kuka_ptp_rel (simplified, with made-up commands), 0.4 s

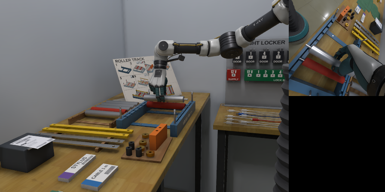R joints 16 57 69 73 -86 -67, 369 -593 98, -19 -22 -96, 62 73 -29, 26, tips 16 26 124, 24 67 126, 7 67 125, -10 43 56, -22 42 51. Torso joints 409. Base. Camera 817 503 380, -30 -93 -22, -95 32 -4

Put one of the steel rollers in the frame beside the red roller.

PTP_REL {A1 3.44, A2 -4.24, A3 -6.63, A4 -4.56, A5 0.55, A6 -5.16}
GRIP(10.3)
